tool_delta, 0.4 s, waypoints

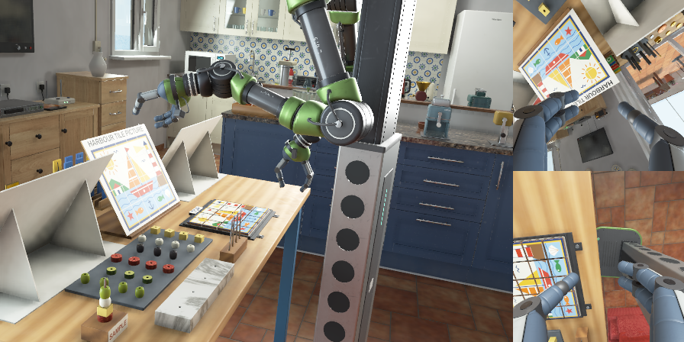R 162 458 1561, 0 100 0, 96 0 -28, 54, tips 0 -36 145, 12 35 146, -12 34 146. L -274 221 1303, -67 66 35, -71 -42 -57, 53, tips 0 36 145, 12 -35 147, -12 -34 146. Base. Camera 588, 2 26 97, 100 -9 0

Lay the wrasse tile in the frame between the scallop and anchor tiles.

R501504498499501500501t500500500i500500500m500500500 L500500500500500500501t500500500i500499499m500500500 B500500500
